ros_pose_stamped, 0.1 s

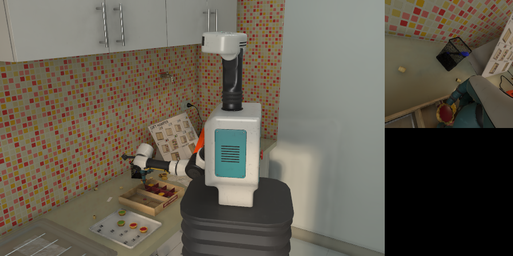R 502 -525 77, 0 1 -100, 33 -94 -1, 20, tips 15 22 124, 15 70 125, 7 44 67, -10 41 60, -21 40 55. Base. Camera -94 1020 860, 20 -94 -29, -98 -20 -2
pose: {position: {x: 0.5024, y: -0.5246, z: 0.0774}, orientation: {x: -0.986, y: -0.167, z: -0.001, w: 0.004}}
gripper: {position: 0.0197}
thumb: {thumb_x: 0.0151, thumb_y: 0.0225, thumb_z: 0.1239}
index: {index_x: 0.0146, index_y: 0.0702, index_z: 0.1250}
middle: {middle_x: 0.0067, middle_y: 0.0442, middle_z: 0.0674}
ring: {ring_x: -0.0099, ring_y: 0.0410, ring_z: 0.0600}
little: {little_x: -0.0213, little_y: 0.0402, little_z: 0.0545}
base: {forward: 0.0000, left: 0.0000, turn_left: 0.000}

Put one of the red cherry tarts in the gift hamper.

pose: {position: {x: 0.5024, y: -0.5246, z: 0.0730}, orientation: {x: -0.986, y: -0.164, z: -0.001, w: 0.002}}
gripper: {position: 0.0047}
thumb: {thumb_x: 0.0152, thumb_y: 0.0270, thumb_z: 0.1232}
index: {index_x: 0.0150, index_y: 0.0659, index_z: 0.1243}
middle: {middle_x: 0.0067, middle_y: 0.0443, middle_z: 0.0674}
ring: {ring_x: -0.0100, ring_y: 0.0412, ring_z: 0.0605}
little: {little_x: -0.0213, little_y: 0.0402, little_z: 0.0553}
base: {forward: 0.0000, left: 0.0001, turn_left: 0.000}
